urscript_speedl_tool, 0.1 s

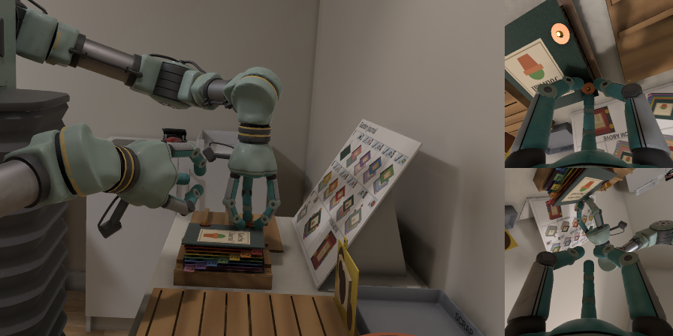R -80 170 800, 50 22 84, -41 -79 45, 17, tips 0 -16 146, 14 8 147, -14 8 147. L 11 282 990, 0 100 1, -14 -1 99, 19, tips 0 17 146, 15 -9 146, -15 -8 146. Base. Camera 1168, 1 18 98, 100 -6 0

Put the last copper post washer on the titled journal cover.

speedl(in_tool([0.000, 0.000, 0.000, 0.00, 0.00, 0.00]), a=5) # right
rq_move(224) # right
set_thumb([0.000, 0.000, 0.000]) # right
set_index([0.000, 0.000, 0.000]) # right
set_middle([0.000, 0.000, 0.000]) # right
speedl(in_tool([0.000, 0.000, 0.000, 0.00, 0.00, 0.00]), a=5) # left
rq_move(208) # left
set_thumb([0.000, 0.016, 0.001]) # left
set_index([0.015, -0.003, 0.000]) # left
set_middle([-0.015, -0.003, 0.001]) # left
set_base([0.000, 0.000, 0.00])
